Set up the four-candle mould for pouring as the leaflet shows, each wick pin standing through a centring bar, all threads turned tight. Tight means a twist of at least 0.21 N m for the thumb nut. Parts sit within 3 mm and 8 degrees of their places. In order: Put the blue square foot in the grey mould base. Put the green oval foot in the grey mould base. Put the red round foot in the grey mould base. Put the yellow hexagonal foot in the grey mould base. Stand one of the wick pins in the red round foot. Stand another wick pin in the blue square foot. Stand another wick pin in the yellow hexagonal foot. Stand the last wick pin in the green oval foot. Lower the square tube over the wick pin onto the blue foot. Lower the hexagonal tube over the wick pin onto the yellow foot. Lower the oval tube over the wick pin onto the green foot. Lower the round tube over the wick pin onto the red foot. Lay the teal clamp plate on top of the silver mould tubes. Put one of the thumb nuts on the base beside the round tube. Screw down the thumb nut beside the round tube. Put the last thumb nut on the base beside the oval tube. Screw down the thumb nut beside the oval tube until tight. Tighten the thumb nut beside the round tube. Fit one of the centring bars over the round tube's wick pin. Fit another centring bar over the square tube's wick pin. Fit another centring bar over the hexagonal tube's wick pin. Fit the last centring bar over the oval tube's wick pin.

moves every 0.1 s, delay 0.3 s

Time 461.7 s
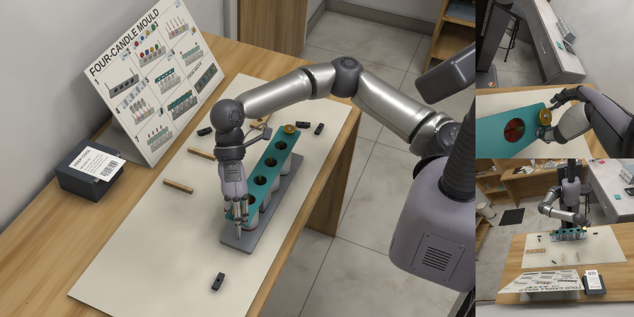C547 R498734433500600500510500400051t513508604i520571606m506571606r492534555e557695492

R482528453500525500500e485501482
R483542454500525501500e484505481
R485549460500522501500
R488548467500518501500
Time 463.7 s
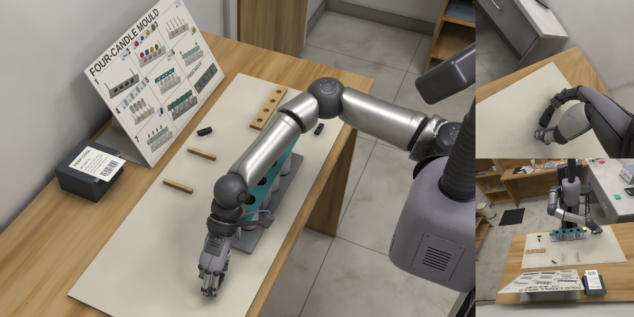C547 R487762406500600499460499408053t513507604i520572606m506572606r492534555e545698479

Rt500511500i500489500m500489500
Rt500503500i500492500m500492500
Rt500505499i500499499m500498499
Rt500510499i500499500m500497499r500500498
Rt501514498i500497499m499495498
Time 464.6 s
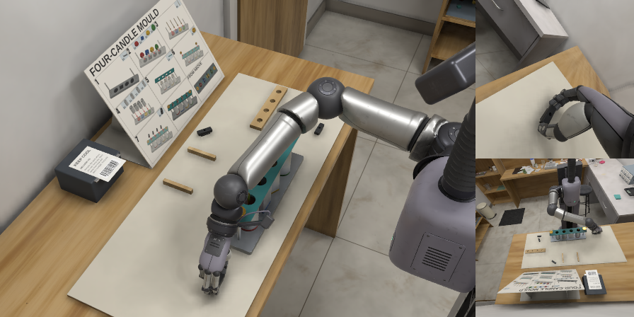C547 R487762406500600499460499408036t513516604i520565605m505564605r492534553e546698479

R509457518500523500500t499507499i499497500m500495499r500500498e521457516
R512450528500534500500t499508499r500500498
R516444533500541500500t500509498r500500498
R517442538500547500500t500511498i500496499m500494499r500501498
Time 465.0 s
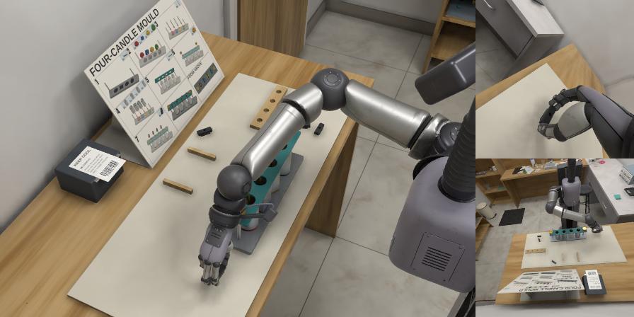C547 R488754408500600500452500412036t513516604i520564605m505564605r492534551e547693480

R519445539499550499500e551433497
R518458541500551499500i499495499r500501499e546446492
R518473541500552499500r500501499e539458489
R517487541500551500500e530467485
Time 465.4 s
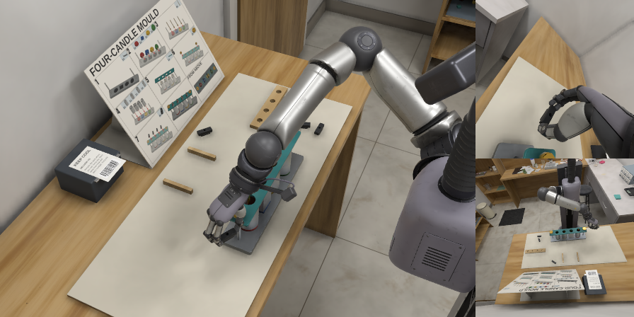C547 R493735420499600500417500445035t513516604i520564605m505564605r492534548e560670484

R516495539500549500500e522474484
R514500534501543500500e514481485
R512503527501535500500
R508510518501524499500
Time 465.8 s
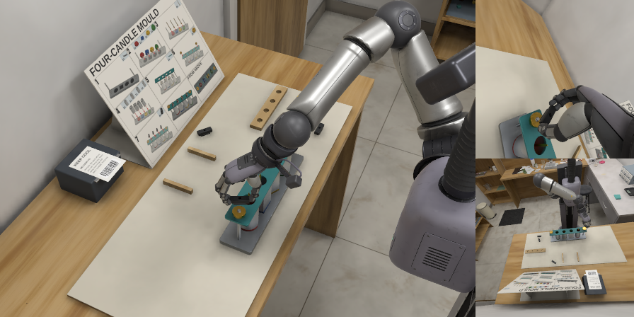C547 R500726434500600500400500502035t513516604i520564605m505564605r492536547e574654481

R505514510500514499500
R502513505t500507499i500497500m500495499r500501500
R501507501500502500500
R500503500
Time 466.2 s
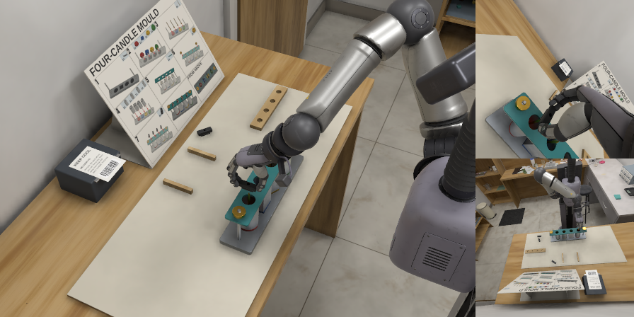C547 R504728444500600500409500541035t513516604i520564605m505564605r492536547e578649476

hold
R500500499
hold
hold
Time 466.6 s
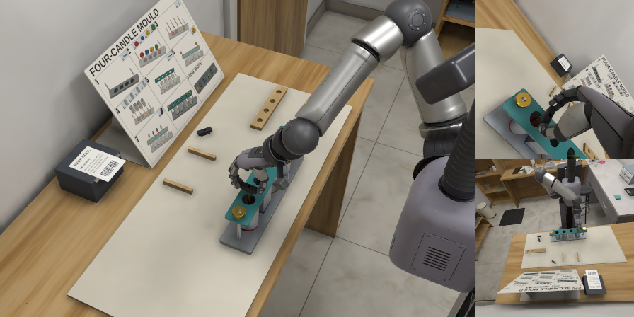C547 R504730444500600500410500543036t513516604i520564605m505564605r492537547e577649476

R500501498501498500500
R500504498501496500500
R500508498500495500500
R500511499
R500514499
R500515499
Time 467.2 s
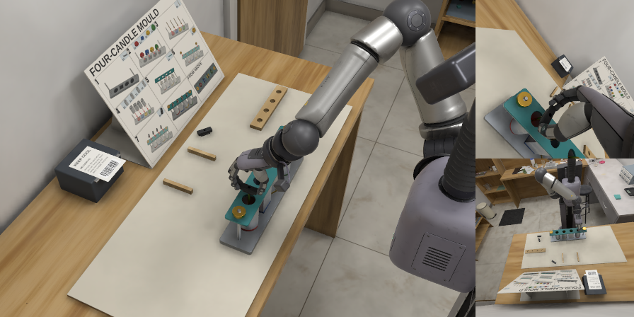C547 R504731444500600501409500541036t513516604i520564605m505564605r492537547e577649476

R500514499
R500512499
R500507499
hold
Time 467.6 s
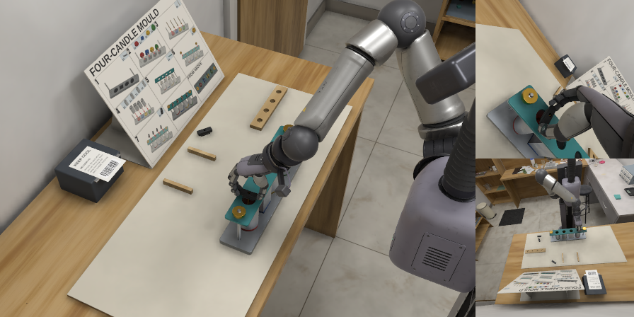C547 R504736444500600500408500539036t513516604i520564605m505564605r492537547e575650476

hold
R501500499
hold
Rt500506499i499498499m500497499
Rt500502500i500499500m500499500
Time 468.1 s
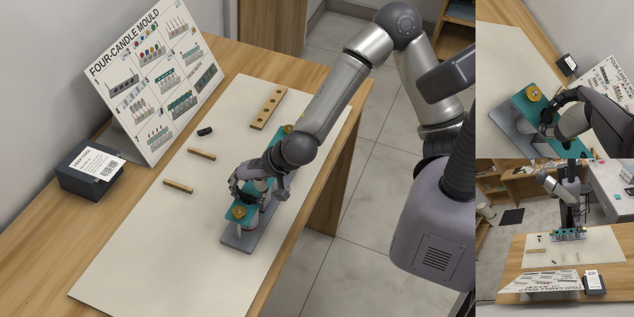C547 R504738444500600500408500539036t513516604i520564605m505564605r492537547e573651475

Rt500499500i500501500m500501500
Rt500498500i500502500m500502500
Rt500497500i500503500m500503500
Rt500496500i500504500m500504500
Rt500493500i500506500m500508500r500498503
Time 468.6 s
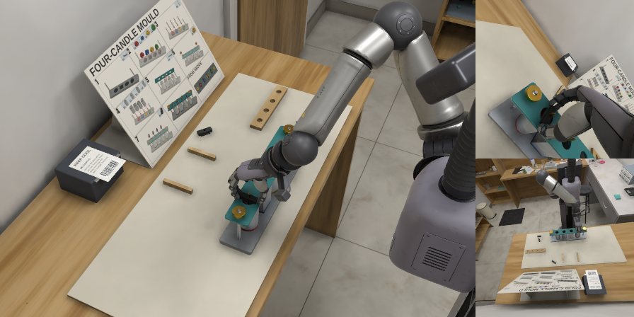C547 R504738444500600500408500539038t513515604i520565605m505565605r492537547e573651475

Rm500508500r500499504
Rm500507500r500499504
Rm500501500r500499505
Rm500498500
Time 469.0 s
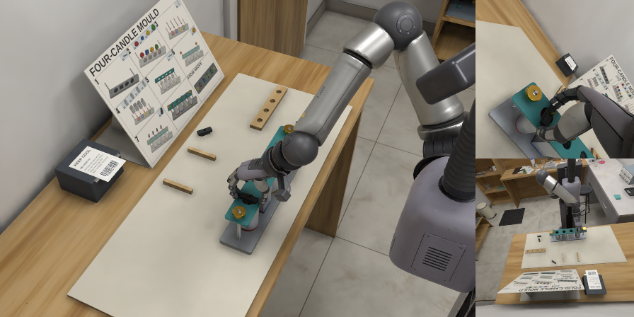C547 R504738444500600500408500539049t512509604i520571605m505571605r492535549e573651475

R500499499r500499503
R500497499
R500490499
R500482499e509497503
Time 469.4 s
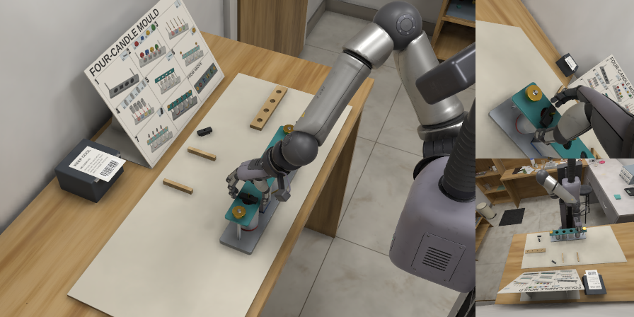C547 R504738444500600500408500539053t513507604i520572605m505573605r492534554e573651475

R500477499e511496504
R500478499e511496504
R500484500e508497502
Re504499501
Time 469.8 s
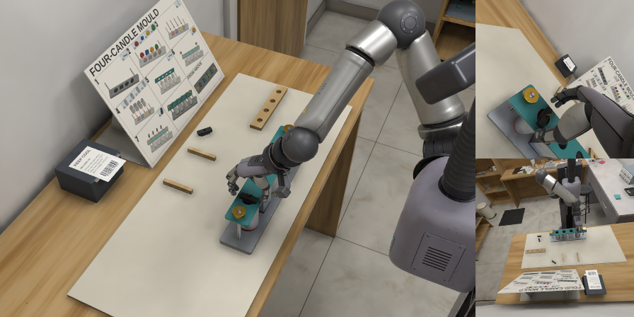C547 R504734444500600500408500539053t513507604i520572605m505572605r492534555e575650476

hold
hold
hold
R500500499
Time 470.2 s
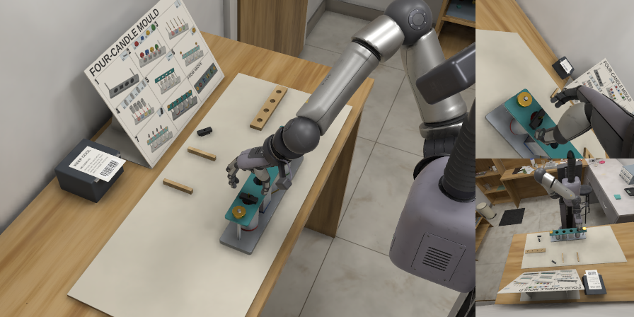C547 R504730444500600500408500539053t513507604i520572605m505572605r492534555e577649477

hold
R500501499
hold
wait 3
Re496511513
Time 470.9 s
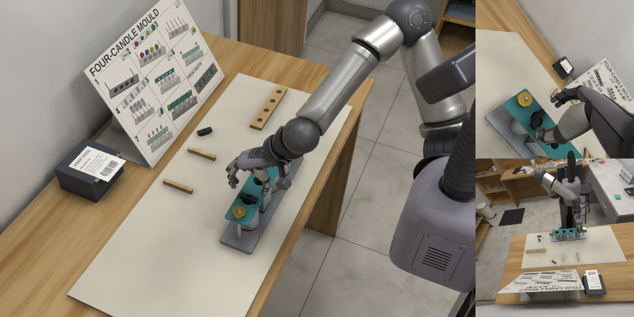C547 R504730444500600500408500539053t513507604i520572605m505572605r492534555e577649477

Re492523525
Re489533534
Re488537533
Re488539530
Re489540527
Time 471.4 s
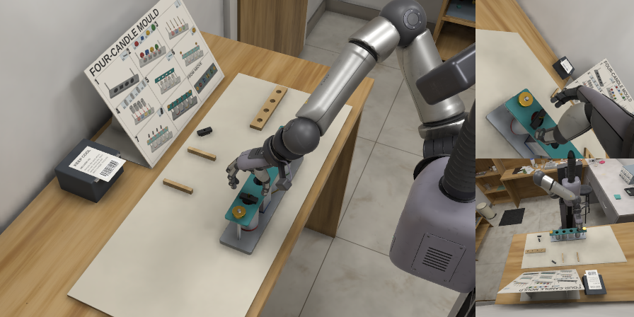C547 R504730444500600500408500539053t513507604i520572605m505572605r492534555e576652480

Re488541523
Re490536518
hold
hold
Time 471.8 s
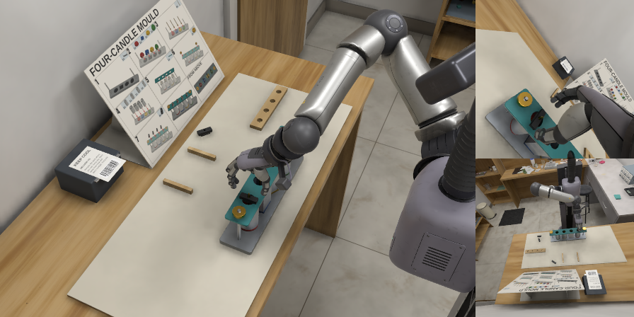C547 R504730444500600500408500539053t513507604i520572605m505572605r492534555e572668493

hold
hold
hold
R498491503500501500500t500505500i500494500m500495500
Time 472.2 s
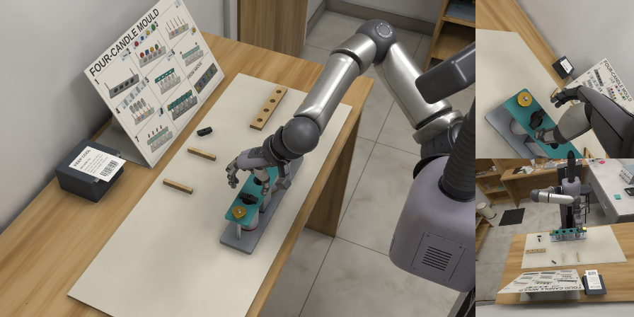C547 R504730444500600500408500539053t513507604i520572605m505572605r492534555e570674496

R496484509500503500500t500512500i500487500m500488500
R491484522500506500500t500512500i500488500m500488500e508500505
R487492535500510500500t500503500i500499500m500499500e509505508
R481501550500514500500t501512498i499495499m500495499r500500499e509510511
R478509561501516500500t500501500i500499500m500499500r500500501e508513511
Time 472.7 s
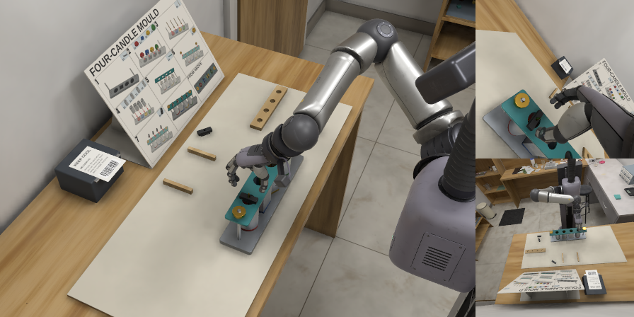C547 R503727446500600500409500540038t513514605i520564605m505565605r492534555e572673496

R476516566501517500500t501509498i500494499m500494499r500500499e505515510
R476522567501518500500t500498501i500499501m500498501r500500501e502517509
R475526567500518500500t500506499i500498500m500497499r500500499e497518506
R475528566500518500500t499497501i500501501m500501501r500500501e494518504
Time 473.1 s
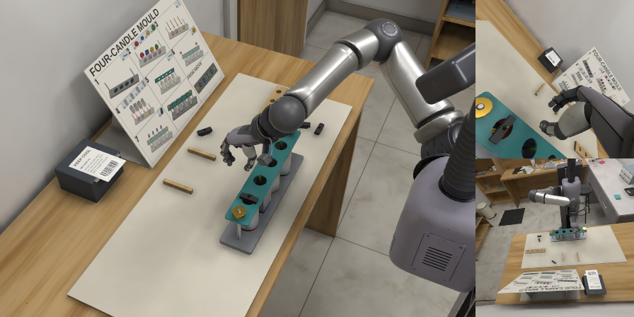C547 R498727460500600500415500552025t513522604i520559605m505560605r492534555e574676499

R475528566500517500500i500501500m500501500e490518501
R476528566501517501500e487519499
R476528566501517501500e483520496
R476528564501517501500t500499500e478520492
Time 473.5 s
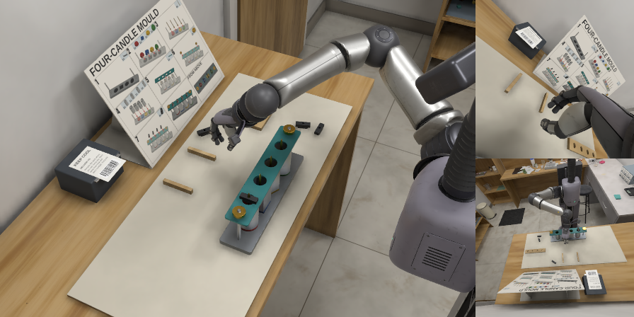C547 R489735484501600499428501569021t513524604i520558605m505558605r492534555e574682502

R478525558501516501500e476522490
R481523549501514500500
R487522534501510501500
R492521520501506501500
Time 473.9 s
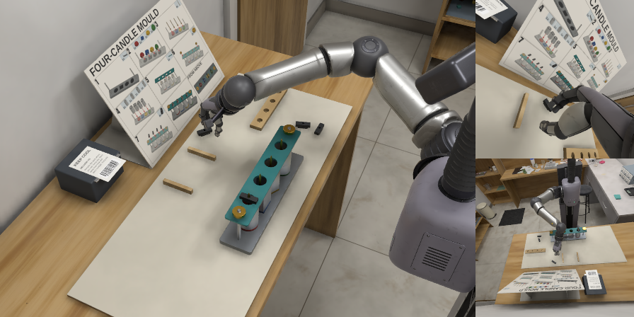C547 R481745507501600499443501582026t512521604i520559605m505559605r492534556e569688501

R496515508
R498507502
hold
hold
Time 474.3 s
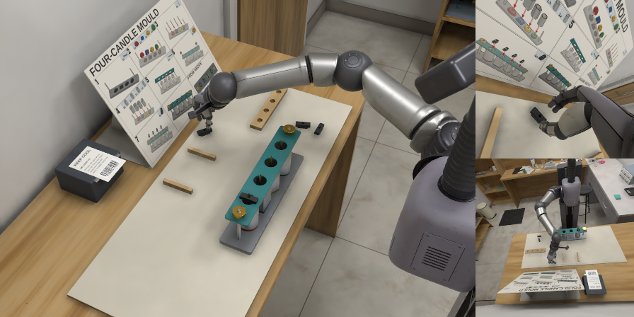C547 R476754521500600500455501589026t512520604i520559605m505559605r492534556e562695497

hold
hold
hold
R500497498
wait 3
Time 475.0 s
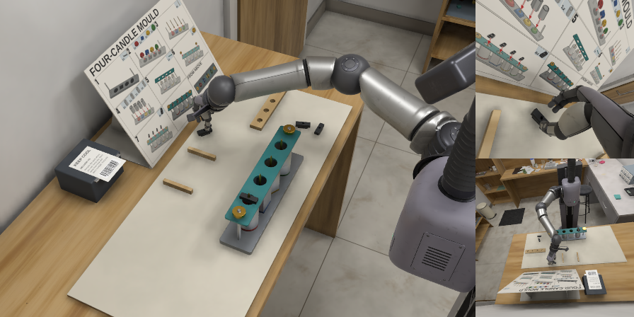C547 R475756522500600500456500590026t512520604i520559605m505559605r492534556e561696497

R501505498
R502512498
R502517498
R501516499
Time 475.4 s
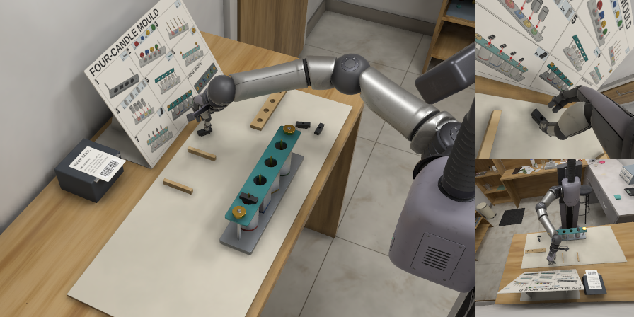C547 R475755522500600500456500590026t512520604i520559605m505559605r492534556e561696497

R501511499
hold
hold
hold
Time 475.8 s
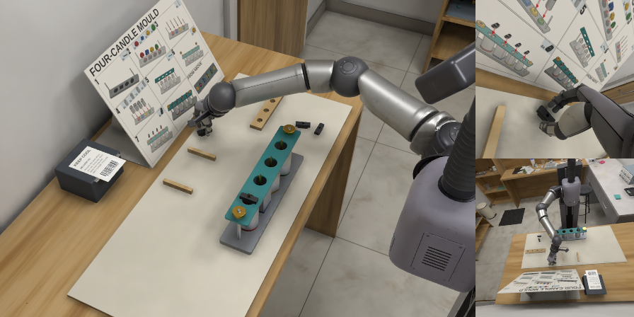C547 R476761522500600500455500590026t512520604i520559605m505559605r492534556e560698497

Rt500504500i500496500m500496500
Rt500505500i500495500
Rt500505500i500495500m500496500
Rt500504500i500495500m500495500
Rt500504500i500495500
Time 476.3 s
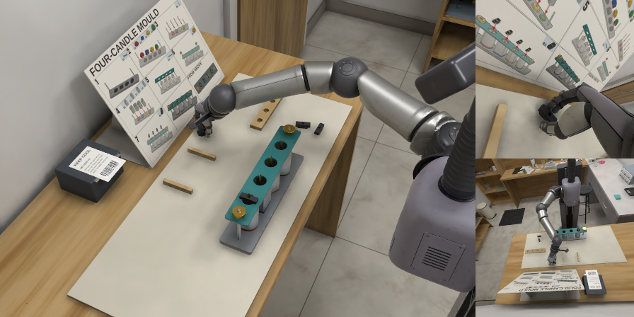C547 R476762522500600500456500590022t512522604i520557605m505557605r492534556e560698497

Rt500504500i500495500m500495500
Rt500504500i500496500m500495500
Rt500503499i500499499m500499499
Rt501507497i499497498m500499498r500500498
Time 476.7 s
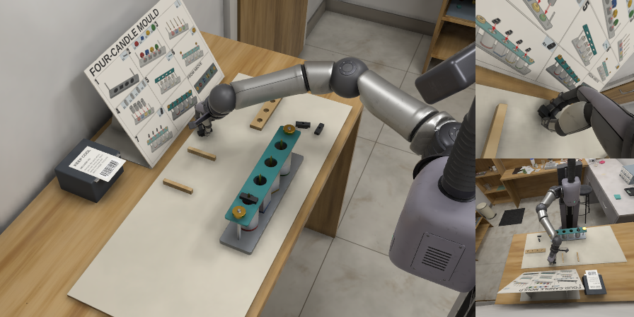C547 R476762522500600500456500590012t513527605i520551606m505552605r492534556e560698497

Rt501512496i499495498m500497498
R500497498m500496498r500500497
R502489496500501500500t501510497
R504478492500503500500i499494498m500495498r500500498
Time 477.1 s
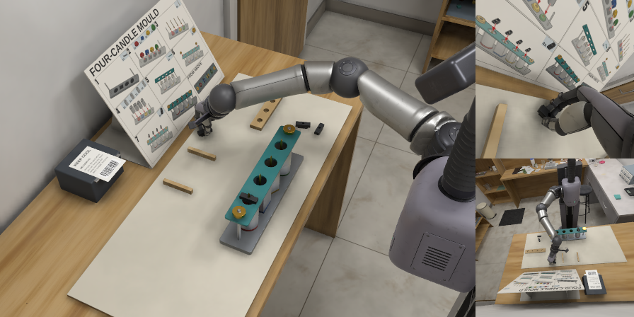C547 R476762522500600500456500590009t513529604i520550605m505551605r492534554e560698497

R510471482500507500500r500500498
R516470470500511500500r500500498e508480503
R523469457500516500500e508479502
R528468449500520499500r500500498e505479499
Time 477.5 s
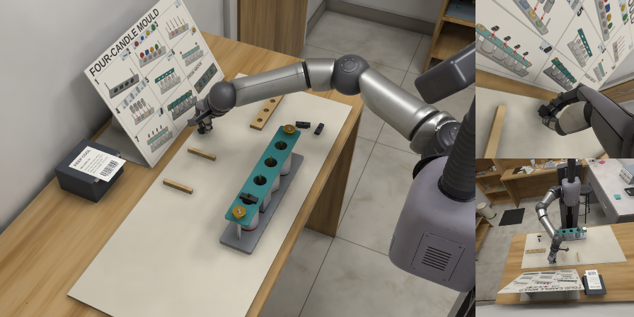C547 R476758521500600500457500590009t513529604i520550605m506551605r492534552e561697497

R531466444500523499500e502477495
R532466441500524499500e498478491
R532466440500524500500r500501498
R532466440500524499500e494470481
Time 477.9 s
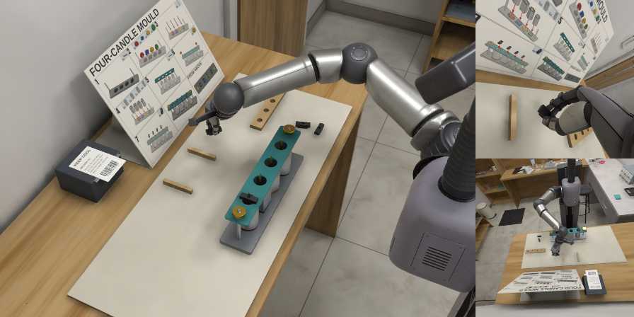C547 R485746504500600500479500598009t512529604i520550605m506551605r492534549e564687497

R532466440500524499500e494458472
R532467441500524499500e495449463
R532471441500524499500t502509497r500501499e497448457
R531476444500523499500e499453455
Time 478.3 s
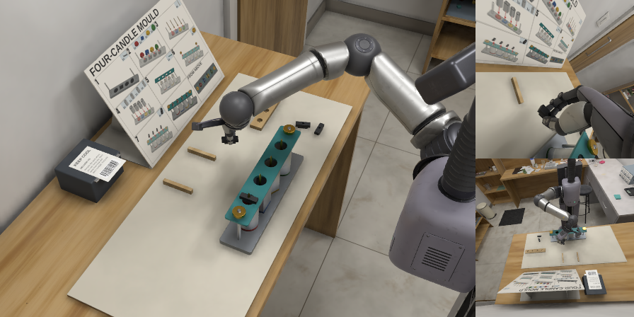C547 R496734484499600500507500600009t512529604i520550605m506551605r492535548e563677492

R528486450500521499500e499462456
R523495459500517499500e499471461
R515507472499512499500e498481468
R509514483499507499500e497489476
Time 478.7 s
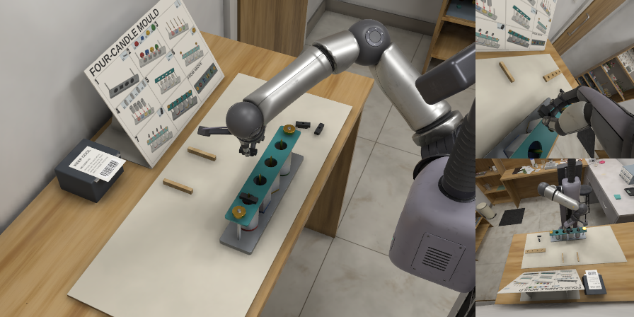C547 R506726465499600500533500594009t513529604i520550605m506550605r492536547e562661477

R504513492
R502506497500501500500
hold
hold
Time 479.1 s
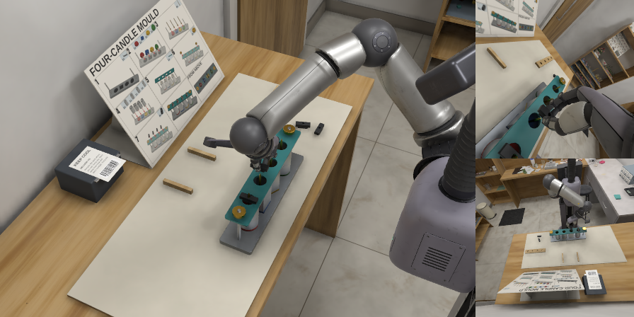C547 R510729458500600500543500590009t513529604i520550605m506550605r492536547e561656469

R500500499
hold
R500504499500502500500
R500509500500503500500
R501515500500503500500
R501519500
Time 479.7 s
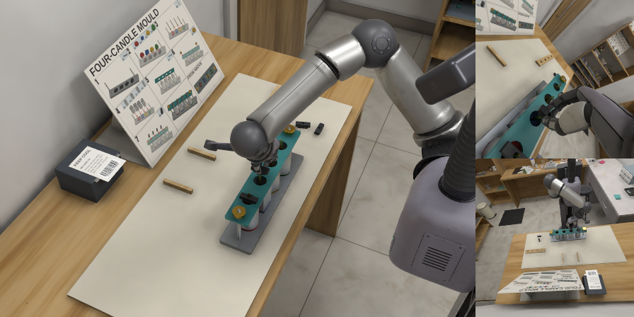C547 R510730458500600500543500590009t513529604i520550605m506550605r492536547e561656468

R501518500
R501516499
R500510499
hold
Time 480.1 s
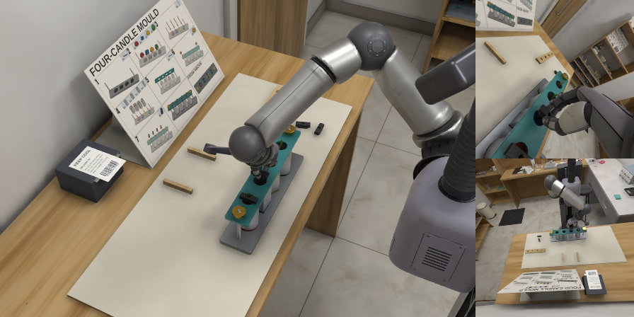C547 R511734458500600500546500589009t513529604i520550605m506550605r492536547e559657468

hold
hold
R500500500t500505498i500497499m500498499
Rt500501500i500500501m500500501
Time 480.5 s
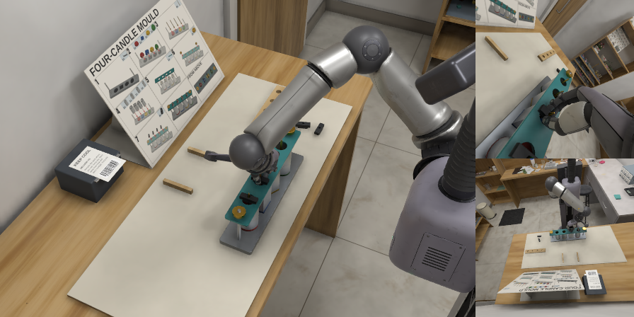C547 R511738458500600500546500589009t513529604i520550605m506550604r492536547e558659467

Rt500499500i500502500m500502500
Rt500497500i500503500m500503500
Rt500496500i500505500m500504500
Rt500493500i500508500m500506500r500499502
Rt500491500i500510500m500506500r500499504
Rt500492500i500509500r500498506
Rt500494501i500507501r500499505
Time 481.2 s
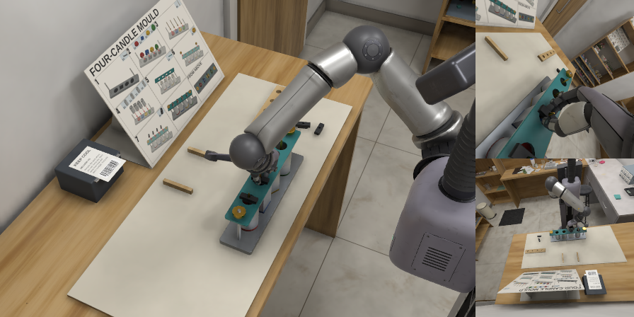C547 R511738458500600500546500589012t513527604i520551605m506553605r492536547e558659467

Rt500496501r500500504
Rt500502500i500502500r500500503
R500500499t500509499i500497500m499497500r500500501
R500495499t501515497i500494499m499495499r500500498
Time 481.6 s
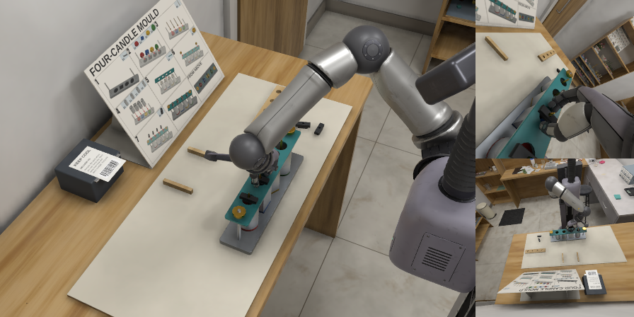C547 R511738458500600500546500589029t513518604i520560605m506559605r492534553e558659467

R500487499t501518496i499492499m499493498e504497502
R500479499t500495501i500500501m500502501r500500501e507494503
R501476500i500503501
R501480499
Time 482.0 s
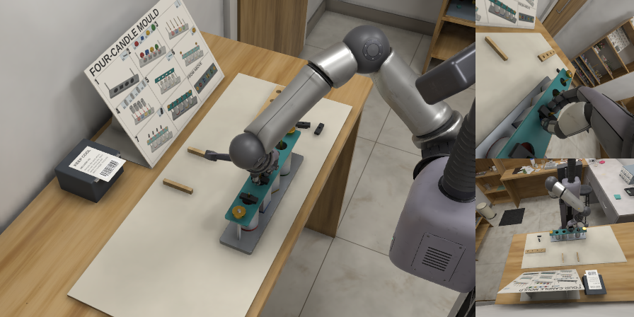C547 R510737458500600500546500589012t513530602i519556605m505554604r492534553e558658467

Rr500500501
R500495499
hold
hold
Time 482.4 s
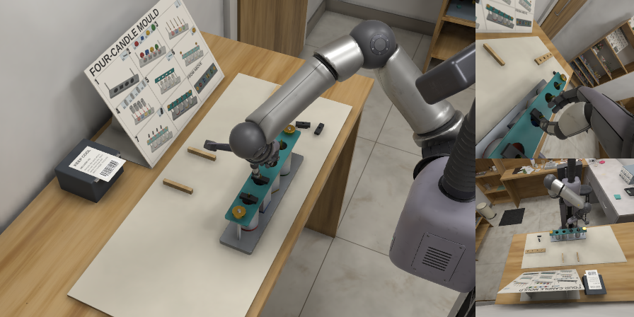C547 R511731458500600500546500589025t513521604i520559606m505558605r492534555e560656468

hold
hold
hold
R500501500
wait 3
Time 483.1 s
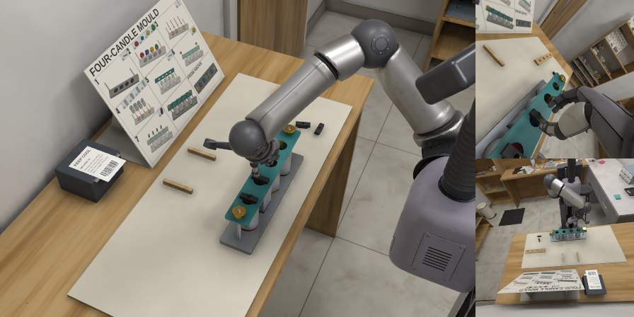C547 R511730458500600500546500589026t513520604i520559606m505558605r492534555e561656468

R501499499
Re498510513
Re495520525
Re492530532
Re491534531
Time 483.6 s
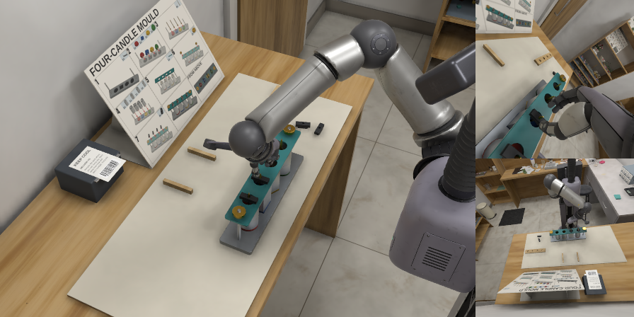C547 R511730458500600500546500589026t513520604i520559606m505558605r492534555e561656468

Re491536528
Re492535524
hold
hold
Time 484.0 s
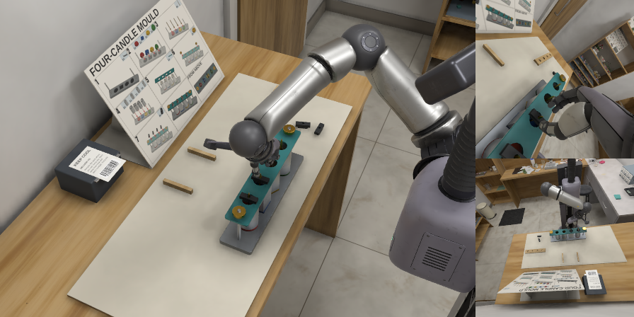C547 R511730458500600500546500589026t513520604i520559606m505558605r492534555e559664477

hold
hold
R502492503
R505485509500499500500e512485502
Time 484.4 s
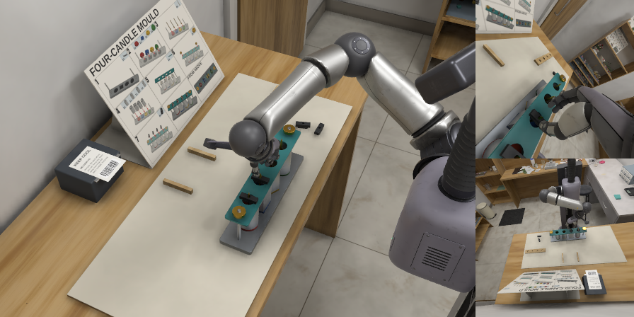C547 R511730458500600500546500589026t513520604i520559606m505558605r492534555e557673483

R510484521500497500500e523477507
R516490534500495500500e532473511
R522495548500493500500e543471515
R527498558500491500500e551470515
R530499564500491500500e556473515
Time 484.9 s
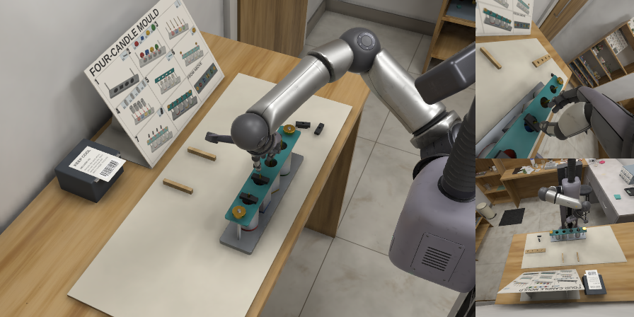C547 R512726463500600500544500590026t513520604i520559606m505558605r492534555e563667485

R531500566500490500500
R530503566500491500500
R530509565501490500500
R528520562501491500500e546523531
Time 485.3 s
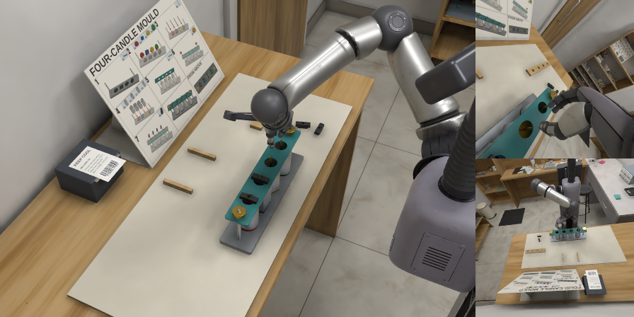C547 R522726483500600500535500594026t513520604i520559606m505558605r492534555e581658490

R526531558501491500500e541529529
R524541553501492500500e534533526
R523546550501493500500e530533521
R521546546501494500500e526532518
